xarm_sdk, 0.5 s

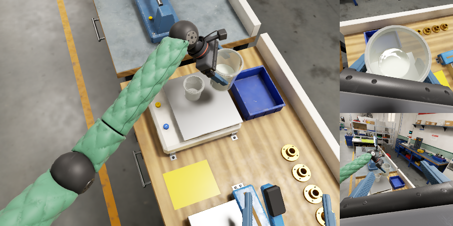R 670 -289 613, 95 30 -7, 31 -87 38, 110. L 1119 -65 293, 26 -65 -71, -95 -31 -6, 96. Camera 490 -154 1128, 42 19 -89, 44 -90 1
right.set_servo_cartesian([670.1, -289.0, 613.3, 100.7, -67.4, 97.8])
right.set_gripper_position(850)
left.set_servo_cartesian([1119.0, -65.2, 293.1, -174.9, -44.4, -75.6])
left.set_gripper_position(740)

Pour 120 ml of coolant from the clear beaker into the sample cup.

right.set_servo_cartesian([669.7, -289.7, 613.3, 100.5, -67.3, 98.0])
left.set_servo_cartesian([1141.7, -8.4, 287.4, -151.4, -39.1, -91.2])
left.set_gripper_position(664)
